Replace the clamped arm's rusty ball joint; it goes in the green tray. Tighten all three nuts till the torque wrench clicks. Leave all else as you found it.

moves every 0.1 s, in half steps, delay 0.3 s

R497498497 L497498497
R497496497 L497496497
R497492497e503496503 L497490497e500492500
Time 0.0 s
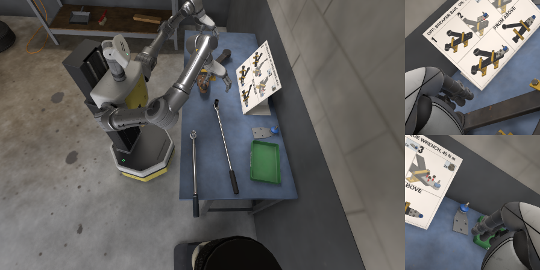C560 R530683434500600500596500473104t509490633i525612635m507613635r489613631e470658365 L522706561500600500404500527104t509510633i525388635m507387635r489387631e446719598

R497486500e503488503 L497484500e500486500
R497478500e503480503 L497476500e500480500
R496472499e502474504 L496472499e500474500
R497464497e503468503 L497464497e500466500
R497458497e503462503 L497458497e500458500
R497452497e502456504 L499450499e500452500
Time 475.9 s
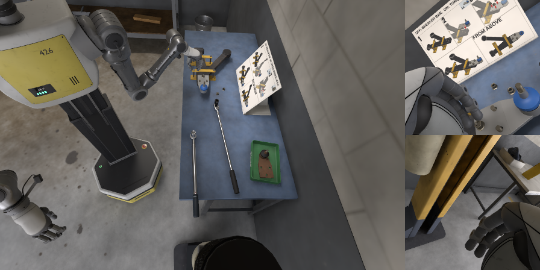C560 R368711272500600500563500423043t514521634i525581635m507580636r489581631e265634281 L499712492502600503402502481023t515469635i526429635m507430635r489456571e417706439

hold
hold
hold
hold
hold
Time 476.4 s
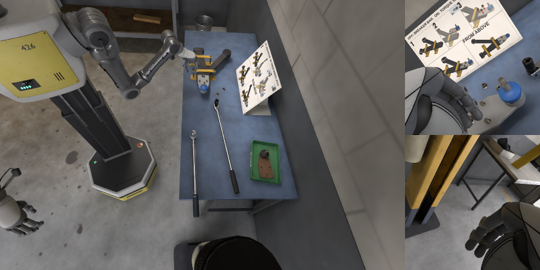C560 R357711275500600500560500420043t514521634i525581635m507580636r489581631e256635286 L496713489502600503401502485023t515469635i526429635m507430635r489456571e413706439

hold
hold
hold
L512504511500480500500
L522508521499460499500
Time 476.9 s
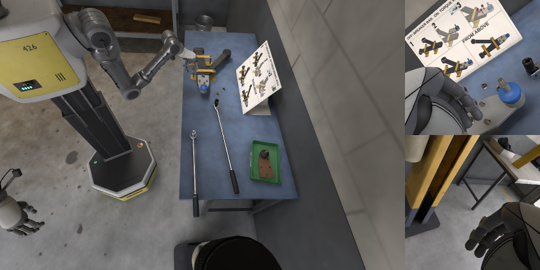C560 R356711275500600500560500420043t514521634i525581635m507580636r489581631e256634286 L495712489502600503401502485023t515469635i526429635m507430635r489456571e413706439

L533512529499440499500
L542516534500428497500
L551518540501416499500
L554520542501408499500
L556520542501404499500
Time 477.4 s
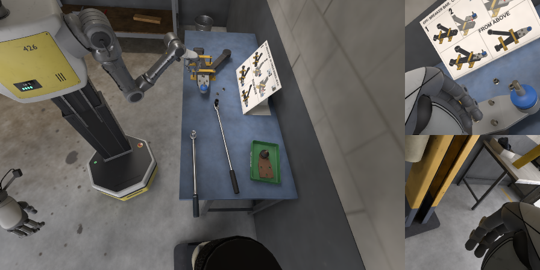C560 R356711275500600500560500420043t514521634i525581635m507580636r489581631e256634286 L501714493502600502410502456023t515469635i526429635m507430635r489456571e424706431

L554522542501404499500
L543524533501404499500
L528528523501404499500
L514530511501406499500
L504532504501410499500
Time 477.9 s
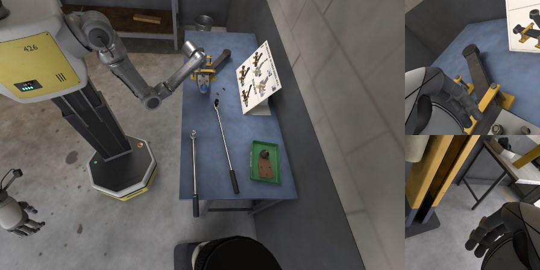C560 R357711275500600500560500420043t514521634i525581635m507580636r489581631e256634286 L514720503502600501470502405023t515469635i526429635m507429635r489456571e452699420

L500530500503420500500
L499524501501432501500
L499518501497446503500
L499512501494460503500
L499506501494478503500
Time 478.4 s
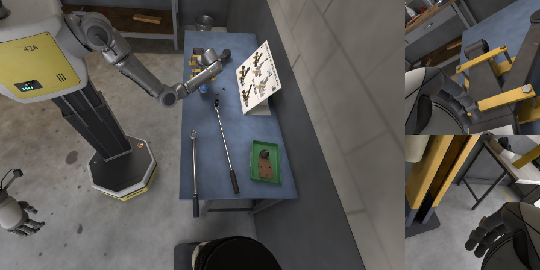C560 R357711275500600500560500420043t514521634i525581635m507580636r489581631e256634286 L517728505502600503545502411023t515469635i526429635m507429635r489456571e469689419

hold
hold
hold
hold
hold
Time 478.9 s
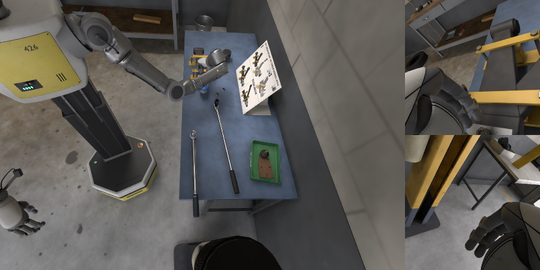C560 R357711275500600500560500420043t514521634i525581635m507580636r489581631e256634286 L517730505499600500565500424023t515469635i526429635m507429635r489456571e474685422

L494498503
hold
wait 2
L497512500
L497526500
L496528502
